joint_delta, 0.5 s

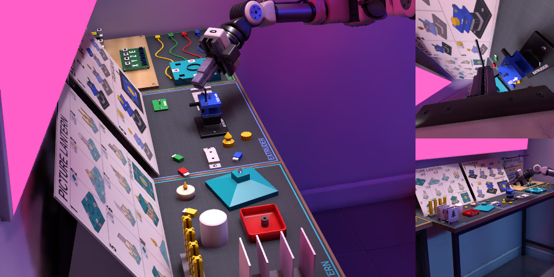R joints 78 68 -88 120 94 -41 70, 750 45 117, 51 75 -43, -31 -31 -90, 3. Torso joints 585. Camera 614 1486 763, 8 -87 -48, -100 -5 -7

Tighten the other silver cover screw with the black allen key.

R506511488521442519564497
